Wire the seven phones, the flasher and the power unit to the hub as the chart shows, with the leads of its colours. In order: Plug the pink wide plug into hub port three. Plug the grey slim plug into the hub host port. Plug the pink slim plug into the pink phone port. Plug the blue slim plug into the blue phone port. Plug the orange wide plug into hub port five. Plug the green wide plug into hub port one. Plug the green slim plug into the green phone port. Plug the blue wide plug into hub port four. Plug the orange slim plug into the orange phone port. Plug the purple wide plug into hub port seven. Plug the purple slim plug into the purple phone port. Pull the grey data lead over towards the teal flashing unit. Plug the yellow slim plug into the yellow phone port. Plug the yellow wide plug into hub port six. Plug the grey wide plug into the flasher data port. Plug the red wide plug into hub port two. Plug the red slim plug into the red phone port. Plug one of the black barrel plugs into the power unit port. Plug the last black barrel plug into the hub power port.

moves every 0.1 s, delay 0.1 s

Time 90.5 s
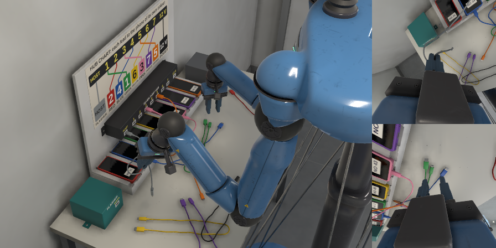C541 R533811626500600500598500521030e590763570 L471764505459588522587532537003e548765464

R479507514500516500500
R482503509500510500500
R490500504
hold
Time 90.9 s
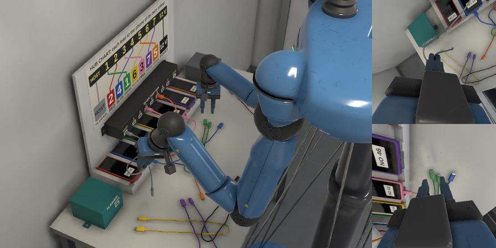C541 R525816631501600500600499494030e583761577 L470764505459588522587532537003e548765464

hold
hold
R500500500
R499501500500500500494
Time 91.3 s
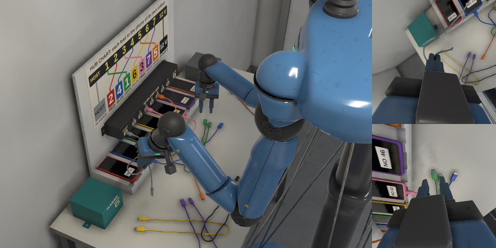C541 R526815631500600500600500495030e583761577 L471764505459588522587532537003e548765464

R500503501
R500505503
R501509505
R501513506
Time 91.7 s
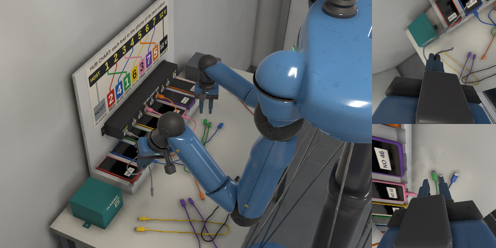C541 R525817632500600500600500495024e583761577 L471764505459588522587532537003e548765464

R501515507
R500515507
R500516505
R501515504
